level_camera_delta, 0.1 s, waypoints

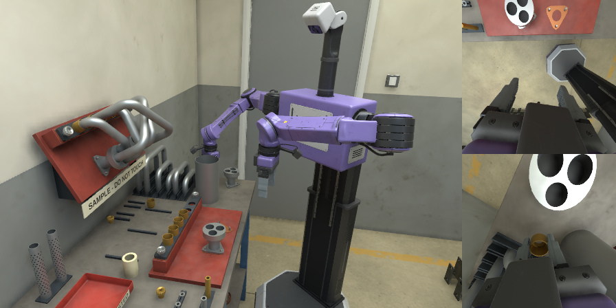R -91 652 1409, 0 100 -1, 56 0 -83, 34. L 129 472 912, 0 100 0, 38 0 92, 81. Base. Camera 1523, 1 36 93, 100 -2 0

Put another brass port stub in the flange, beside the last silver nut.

R492388502501501500466 L500500500500500500500 B500500500
